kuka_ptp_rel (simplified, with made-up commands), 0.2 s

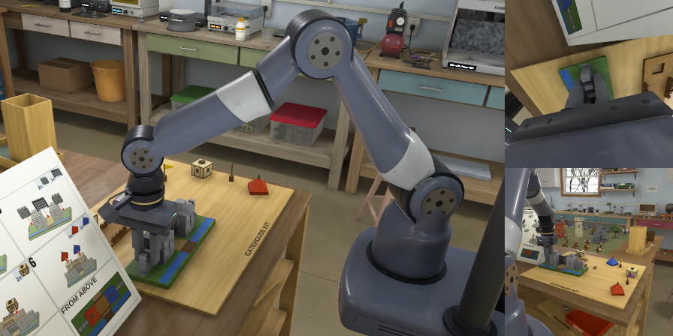R joints -28 48 71 0 61 -65, 528 251 55, 0 0 -100, 100 6 0, 22. Torso joints 487. Base. Camera 119 879 622, 29 -85 -45, -93 -35 7

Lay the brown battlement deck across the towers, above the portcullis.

PTP_REL {A1 0.00, A2 -1.33, A3 -0.64, A4 0.00, A5 1.97, A6 0.01}
